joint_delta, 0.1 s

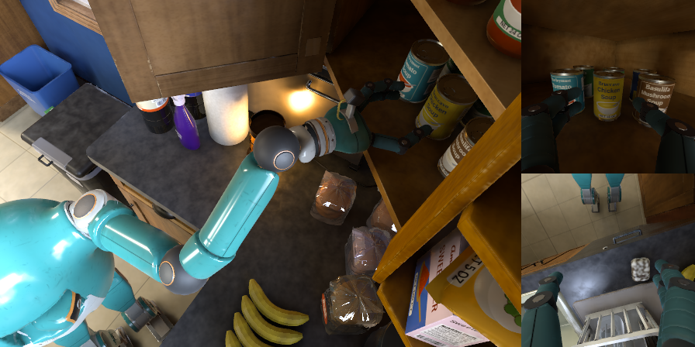R joints 120 35 -61 98 110 -104 4, 370 34 174, 0 0 -100, 0 100 0, 126, tips 0 -75 146, 12 74 147, -12 74 147. L joints 123 36 58 72 -66 -51 67, 450 728 572, 38 93 1, 93 -38 0, 73, tips 0 44 145, 12 -46 147, -12 -46 147. Torso joints 449. Camera 584 276 1025, -39 35 -85, 66 75 1

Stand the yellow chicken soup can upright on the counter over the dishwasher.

L502549508416498531537492t500498500i500503500m500503500
